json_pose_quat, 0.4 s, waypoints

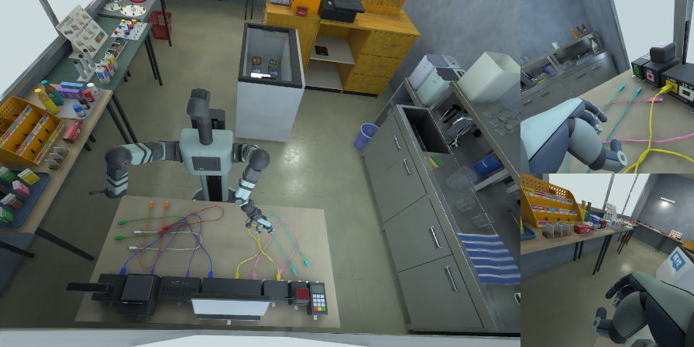R 191 -546 102, 2 -46 -89, -100 -5 0, 9, tips 14 24 90, 14 55 91, 5 37 62, -8 34 56. L 458 301 136, 43 0 -91, 0 -100 0, 22, tips 14 -15 91, 13 -63 92, 6 -36 63, -8 -34 55. Base. Camera 872 115 1336, -55 13 -83, 5 99 12
{"right": {"position": [0.191, -0.546, 0.102], "rotation": [0.162, 0.705, -0.669, 0.170], "gripper": 0.009, "thumb": [0.014, 0.024, 0.090], "index": [0.014, 0.055, 0.091], "middle": [0.005, 0.037, 0.062], "ring": [-0.008, 0.034, 0.056]}, "left": {"position": [0.458, 0.301, 0.136], "rotation": [0.001, -0.976, 0.001, -0.218], "gripper": 0.022, "thumb": [0.014, -0.015, 0.091], "index": [0.013, -0.063, 0.092], "middle": [0.006, -0.036, 0.063], "ring": [-0.008, -0.034, 0.055]}, "base": [0.000, 0.000, 0.000]}

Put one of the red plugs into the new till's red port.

{"right": {"position": [0.191, -0.538, 0.106], "rotation": [0.165, 0.704, -0.669, 0.173], "gripper": 0.010, "middle": [0.005, 0.036, 0.062]}, "left": {"position": [0.458, 0.309, 0.134], "rotation": [-0.003, -0.976, -0.005, -0.220], "ring": [-0.008, -0.033, 0.055]}, "base": [-0.012, 0.090, 0.188]}
